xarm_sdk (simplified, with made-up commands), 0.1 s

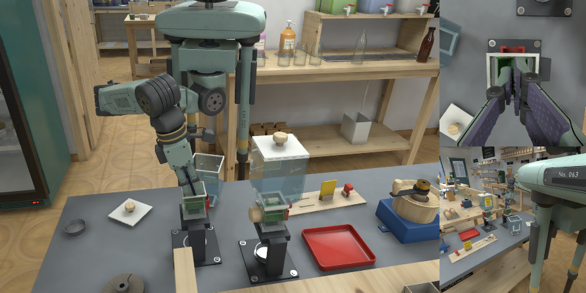R 724 42 184, -6 25 -97, 96 29 1, 1. Base. Camera 1320 168 637, -87 -9 -49, -11 99 1
arm.set_servo_cartesian([724.3, 42.4, 183.5, 179.2, -14.9, 107.3])
arm.set_gripper_position(9)
base.move(0.0, 0.0, 0.0)

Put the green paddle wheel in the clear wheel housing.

arm.set_servo_cartesian([724.3, 42.5, 183.7, 179.2, -14.9, 107.3])
arm.set_gripper_position(115)
base.move(-0.2, 0.0, 0.0)
